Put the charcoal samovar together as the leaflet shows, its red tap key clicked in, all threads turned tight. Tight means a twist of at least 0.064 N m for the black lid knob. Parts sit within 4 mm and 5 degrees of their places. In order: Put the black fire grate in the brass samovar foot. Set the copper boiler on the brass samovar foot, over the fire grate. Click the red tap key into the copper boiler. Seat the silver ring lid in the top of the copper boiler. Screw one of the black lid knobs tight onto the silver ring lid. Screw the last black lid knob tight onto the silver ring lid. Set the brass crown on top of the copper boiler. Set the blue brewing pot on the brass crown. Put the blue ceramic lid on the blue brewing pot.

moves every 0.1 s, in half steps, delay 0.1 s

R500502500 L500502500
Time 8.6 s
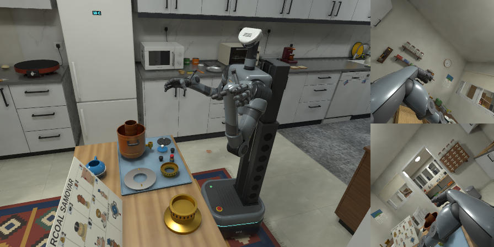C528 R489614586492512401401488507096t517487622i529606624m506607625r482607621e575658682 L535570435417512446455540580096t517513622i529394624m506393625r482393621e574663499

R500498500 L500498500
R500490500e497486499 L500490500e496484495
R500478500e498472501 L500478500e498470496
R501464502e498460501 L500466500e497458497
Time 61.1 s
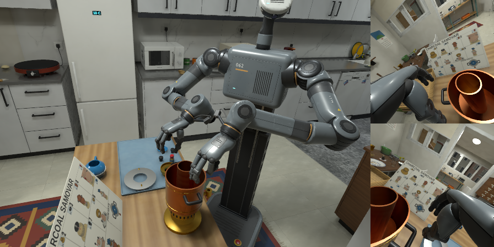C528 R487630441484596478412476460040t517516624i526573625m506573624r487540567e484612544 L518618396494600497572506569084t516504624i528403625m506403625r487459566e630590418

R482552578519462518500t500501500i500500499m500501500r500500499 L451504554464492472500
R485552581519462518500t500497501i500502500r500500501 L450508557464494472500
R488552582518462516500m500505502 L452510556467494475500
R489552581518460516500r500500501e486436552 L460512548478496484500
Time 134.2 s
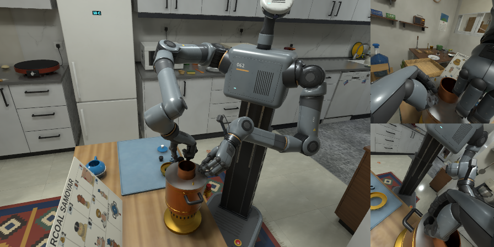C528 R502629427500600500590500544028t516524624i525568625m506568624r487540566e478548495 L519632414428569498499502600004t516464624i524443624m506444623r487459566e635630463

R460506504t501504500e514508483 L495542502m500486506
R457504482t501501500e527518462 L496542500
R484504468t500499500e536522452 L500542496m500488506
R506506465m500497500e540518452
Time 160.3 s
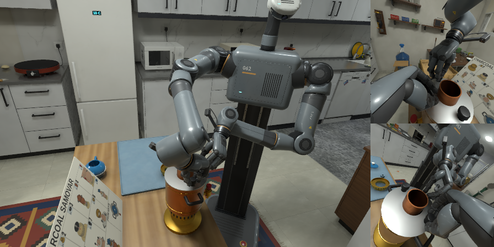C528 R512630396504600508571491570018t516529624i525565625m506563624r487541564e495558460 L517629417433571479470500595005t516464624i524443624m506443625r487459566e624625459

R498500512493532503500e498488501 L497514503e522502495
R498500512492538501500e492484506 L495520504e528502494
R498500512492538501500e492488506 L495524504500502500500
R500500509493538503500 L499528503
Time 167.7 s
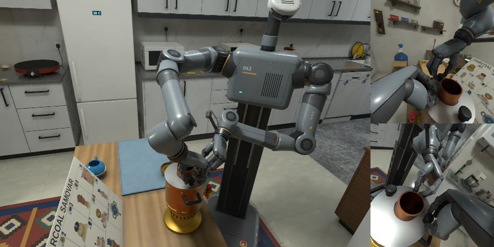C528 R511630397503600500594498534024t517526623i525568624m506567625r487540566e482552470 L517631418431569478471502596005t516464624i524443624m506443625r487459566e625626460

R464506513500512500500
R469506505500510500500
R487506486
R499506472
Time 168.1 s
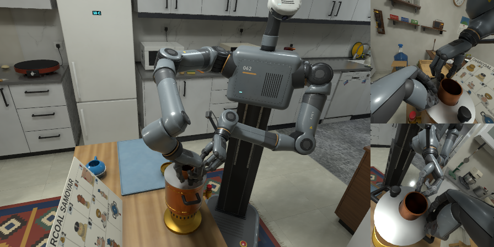C528 R508630398503600500596498529028t517526623i526570625m506572626r487540566e479552473 L517631418431569478471502596005t516464624i524443624m506442624r487459566e625626460

R501506467i500495499m500495498e563518440
R515506478i499492499m500498499
R533506496i499491499m500501500 Lm500490506
R526506515m500501500 Lm500489506
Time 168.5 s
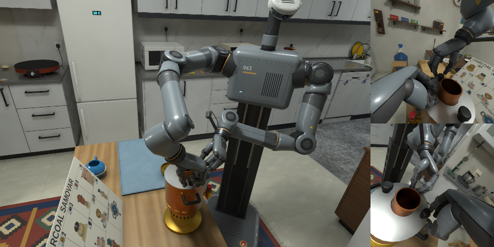C528 R511630393502600500596498528025t517526623i525568625m506567624r487540566e484553468 L517631418431569478471502596005t516464624i524443624m506442624r487459566e625626460

R500504526i500501500
R485504531
R483506531
R472508521 Lm500487507
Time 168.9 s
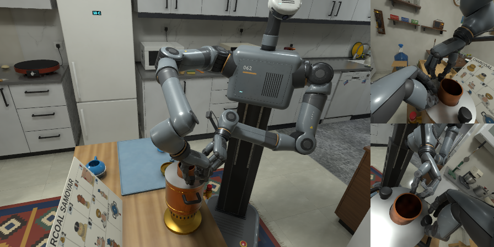C528 R513629398502600499596499528028t515522624i525567624m506568624r487540566e480551472 L518631418431569478471502596005t516464624i524443624m506443624r487459566e626626460

R457508501t503505500e528514470
R464506483e544516455 Lm500487507
R488504473t500501500
R499506468m500494499
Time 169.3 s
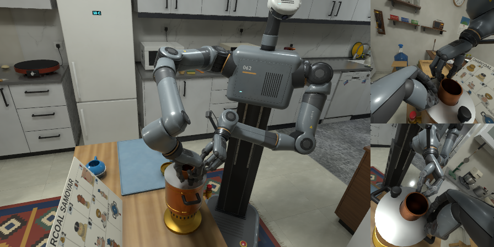C528 R508630398503600500596498528028t517526624i526569625m506572625r487540566e479551473 L517631418431569478471502596006t516464624i524443624m506442625r487459566e625626460

R501506467
R513506479i499493499m500498500 Lm500489505
R531506497i499492499m500500501
R526506515m500501500
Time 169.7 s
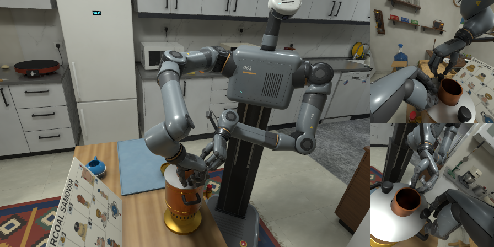C528 R511630393502600500596498528024t517526623i525568625m506567624r487540566e484553468 L517631418431569478471502596005t516464624i524443624m506442625r487459566e625626460

R500504526i500500501m500501500
R485506531i500502500
R483508531e508494494
R472508521t503503500
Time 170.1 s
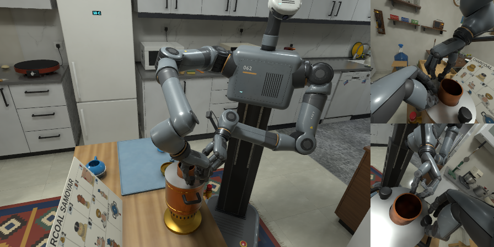C528 R513629398502600499596499528028t514522624i525567625m506568624r487540566e480551472 L518631418431569478471502596005t516464624i524443624m506443624r487459566e626626460

R457506501t504505500
R464506483 Lm500487506
R486506473t500501500
R499506468m500495499
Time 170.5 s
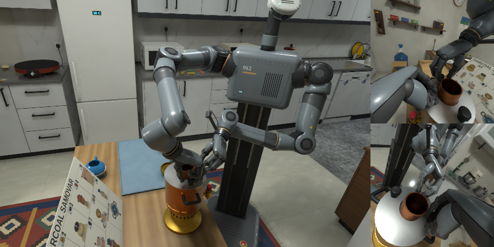C528 R508630398503600500596498528028t518526624i526569625m506572625r487540566e479551473 L517631418431569478471502596006t516464624i524443624m506441625r487459566e625626460

R501506467m500494499
R513506479i499493500m500498500
R532506499i499492499 Lm500490505
R526506515m500501500e524492481
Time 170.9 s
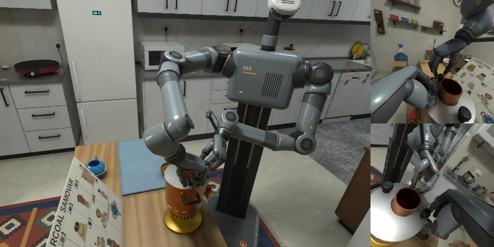C528 R510630393502600500596498528025t517526624i526570625m506567624r487540566e484554468 L517631418431569478471502596005t516464624i524443624m506442625r487459566e625626460

R500504524i500500499e516492487
R486504528i500502500 Lm500488506
R483506531t501500500
R472508521t503502500
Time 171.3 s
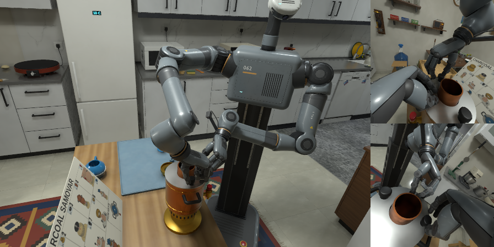C528 R513629398502600499596498528028t514523624i525567624m506567625r487540566e481550472 L518631418431569478471502596005t516464624i524443624m506443624r487459566e626626460

R456508504t504504499
R463506486t502504499 Lm500487507
R487506475t500501500
R499506468m500495499
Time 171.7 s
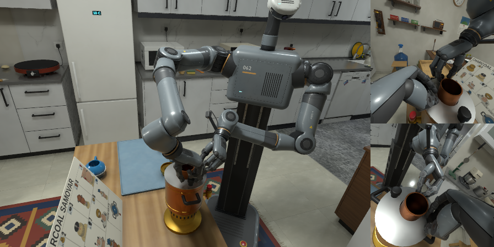C528 R508629398503600500596498528027t517527623i526569625m506572626r487540566e479551473 L517631418431569478471502596006t516464624i524443624m506441625r487459566e625626460

R502506464m500494499
R515506478i499494499m500498499 Lm500490505
R533508496i499493499
R526506515m500501500
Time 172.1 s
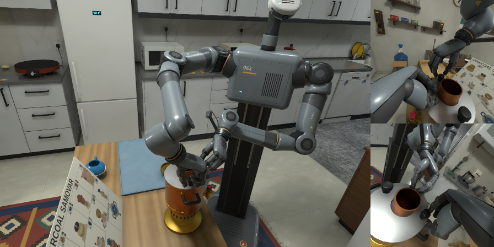C528 R511630393502600500596498528025t517526624i525568624m506567624r487540566e484554469 L517631418431569478471502596005t516464624i524443624m506442625r487459566e625626460

R500504526i500500501 Lm500489505
R479504522
R469506514i500501500 Lm500488505
R475508507
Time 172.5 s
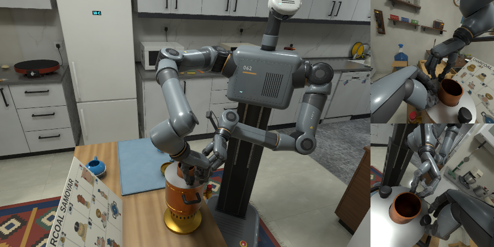C528 R513629397502600499596498528026t514525624i525567625m506567624r487540566e480552472 L518631418431569478471502596005t516464624i524443624m506443624r487459566e626626460

R486506502t502501499
Rt501500500
hold
hold
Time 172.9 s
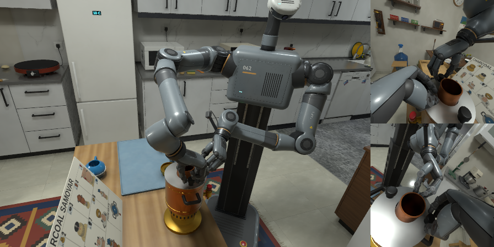C528 R510630398502600500596498528025t517526623i525568625m506567624r487540566e479552473 L517631418431569478471502596005t516464624i524443624m506442624r487459566e625626460

R496502500500462500500t500499500i500501500m500502500 Lm500489506
R495500502501430502500t500503500i500498500m500498500
R498502501503444501500t500506500i500495500m500495500 Lm500489506
R498504501502474499500m500495500
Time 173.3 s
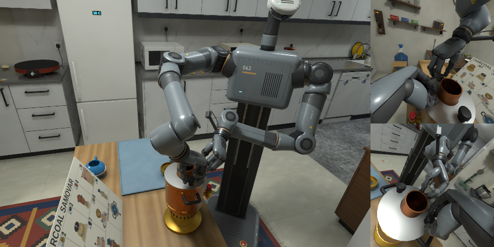C528 R510629398502600500586499551026t517525624i525568625m506568624r487540566e484554468 L517631418431569478471502596005t516464624i524443624m506442624r487459566e625626460

R495506502500490500500t500504500i500496500m500496500
Rt501511496i500495498m500497498r500500499
R493506503500496500500t502524491i499489496m500491496r500500497 Lm500487507
Rt504531487i499486495m500488494
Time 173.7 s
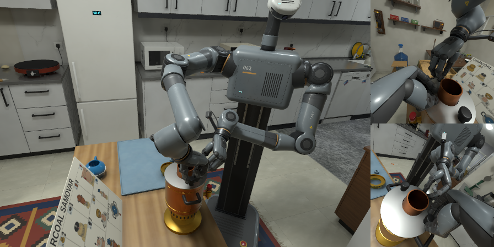C528 R510629398502600500579499562016t517531623i525564624m506562624r487540566e486555466 L517631418431569478471502596005t516464624i524443624m506443624r487459566e625626460

Rt504530487i499485495r500500497
R495504502500508500500t504531486i499484494m500487494r500500497
R495506502500538500500t503524491i499488496m500490496r500500497 Lm500486507
R496506500500572500500t503519493i499490497m500492496r500500497e486488513
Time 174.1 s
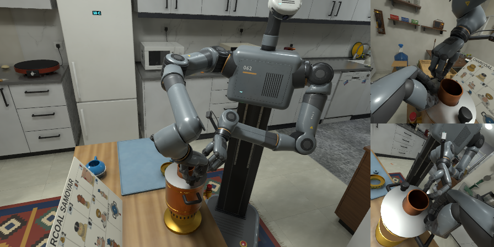C528 R510629398501600500581499558014t516532623i525563624m506562624r487540562e486555466 L518631418431569478471502596004t516464624i524443624m506444624r487459566e626626460

R497506499500586500500t505519493i499491497r500500497 Lm500485507
R499506498499582498500t505517494i499492498m500493497
R500506500499568498500i499493498m500494498r500501498e485482520
R500506500499548498500t507520493i499492497m500493497
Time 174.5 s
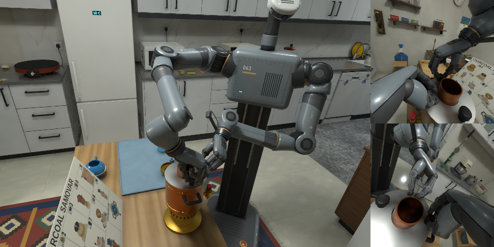C528 R511629398501600500600499503014t514531623i525563624m506562623r487540559e476551477 L517631418431569478471502596005t516464624i524443624m506443625r487459566e626626460

R499506498499528498500t509524491i499491496m500492496r500501499
R497506497500512500500t508519494i499493498m500493497
R497506497t503506499i500498500m500498500
Rt500499500i500500501m500501500r500499500 Lm500485506
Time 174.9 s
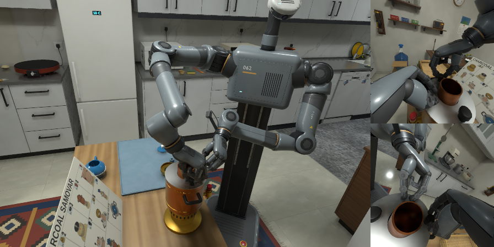C528 R511629398501600500599499485014t512532622i525562623m506561623r487541558e472548482 L518631418431569478471502596005t516464624i524443624m506443625r487459566e626626460

Rt500498500i500501500m500502500
Rt501499500i500502500m500503500
R496506500502496499500t501499500i500503500m500504501
Rt501498500i500504500m500504501
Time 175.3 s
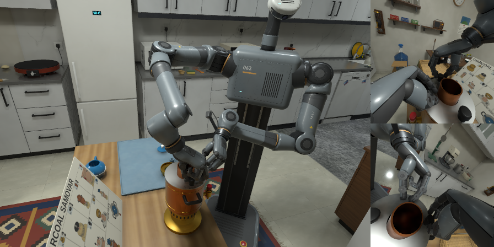C528 R511629398501600500599499485019t511528623i525564624m506563623r487540558e472548482 L517631418431569478471502596005t516464624i524443624m506442624r487459566e625626460

Rt502498499i500502500
R495506498499500498500m500501500
hold
R493506499
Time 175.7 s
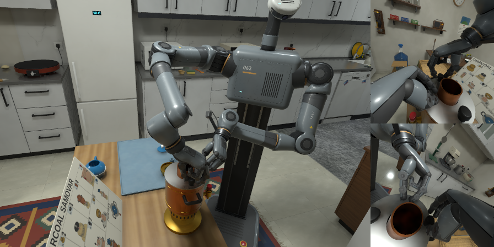C528 R511629398502600500599498486025t512525622i525567624m506566624r487540558e473548482 L517631418431569478471502596005t516464624i524443624m506442624r487459566e625626460

R493506499500500500500
hold
R492506497500476500500
R488506498501434502500t500501501e560532423
R488506498501404502500t501500501i500501500m500501500r500500503e586538401
